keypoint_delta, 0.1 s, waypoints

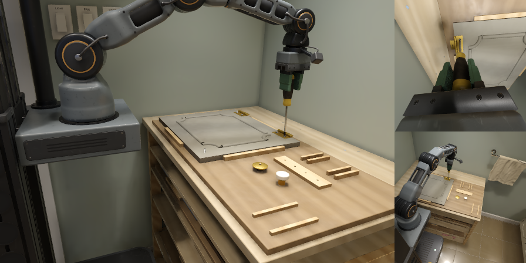R 293 161 891, -1 100 0, -87 -1 -49, 32. Base. Camera 362, 0 33 94, 100 -1 0

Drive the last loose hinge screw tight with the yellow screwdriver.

R501502500473500476521500523 B500500500
